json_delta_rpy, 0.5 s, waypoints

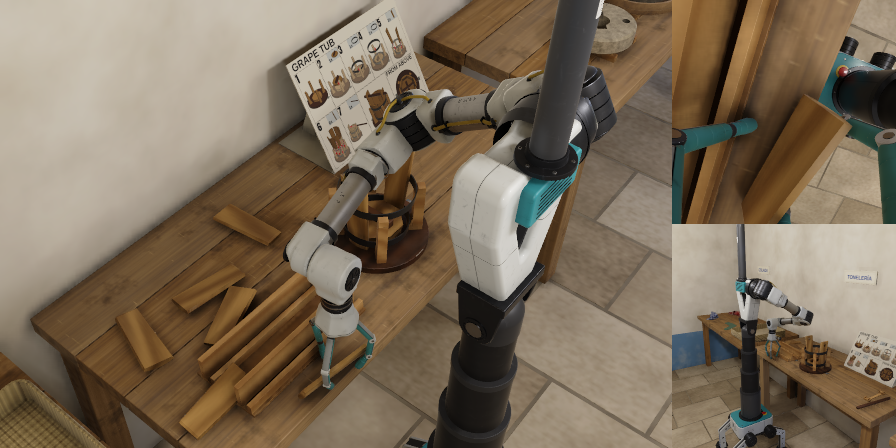R 264 106 12, -2 0 -100, -99 17 2, 70, tips 0 -41 199, 36 21 199, -36 21 199. Base. Camera -389 896 1459, 45 -54 -71, -77 -64 0

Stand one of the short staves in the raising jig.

{"arm": {"position": {"x": 5.5, "y": -1.5, "z": -2.9}, "rotation": {"roll": 0.0, "pitch": 0.1, "yaw": 0.0}, "thumb": {"thumb_x": 0.0, "thumb_y": 0.7, "thumb_z": 0.8}, "index": {"index_x": -1.0, "index_y": -0.8, "index_z": 0.0}, "middle": {"middle_x": 0.9, "middle_y": -0.3, "middle_z": 0.0}}, "base": {"forward": -0.1, "left": -0.1, "turn_left": 0.0}}
